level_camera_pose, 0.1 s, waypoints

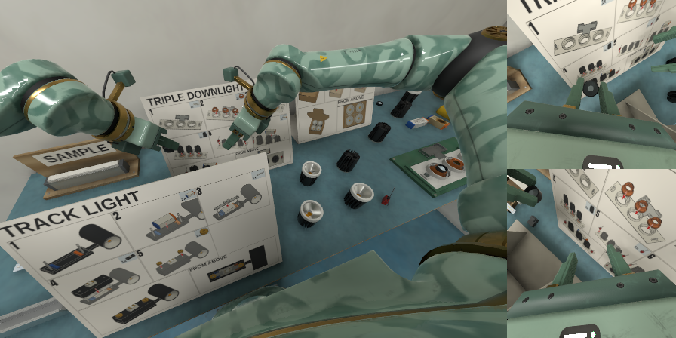R -58 311 352, -53 83 17, 30 0 95, 56. L -216 296 312, 21 84 50, 92 0 -40, 29. Base. Camera 497, 0 79 61, 100 0 0
R486578338447583517530500595056 L446574328521584550592500460029 B500500500

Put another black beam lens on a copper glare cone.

L450572328521584550592500461023 B500501500
